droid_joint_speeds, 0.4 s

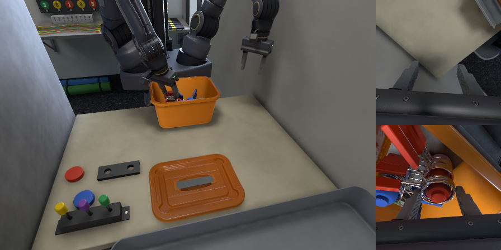R joints -26 37 -8 129 14 25 61, 289 -37 111, -16 30 -94, -81 -59 -5, 59. L joints 13 10 3 118 -26 51 -48, 360 302 207, 0 0 -100, -81 -59 0, 65. Torso joints 526. Base. Camera 1025 -209 557, -72 25 -64, 32 95 1

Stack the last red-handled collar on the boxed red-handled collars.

[0.07, 0.11, 0.04, 0.00, 0.02, -0.11, -0.06, 0.52, 0.00, 0.00, 0.00, 0.00, 0.00, 0.00, 0.00, 0.41, 0.000, 0.000, 0.000, 0.000]
